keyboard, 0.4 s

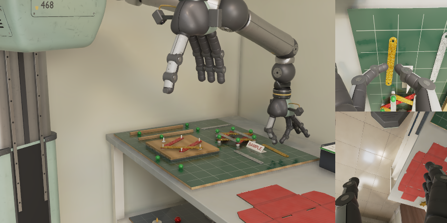R 46 129 795, 0 100 0, 59 0 81, 126, tips 0 -75 145, 23 74 147, 0 74 147, -23 74 147. L 381 431 1374, 0 100 0, -92 0 -39, 11, tips 0 16 145, 23 -102 129, 0 -13 146, -23 -102 129. Base. Camera 487, 0 24 97, 100 0 0

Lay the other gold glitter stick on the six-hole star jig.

L> d1 f1 w1 e1
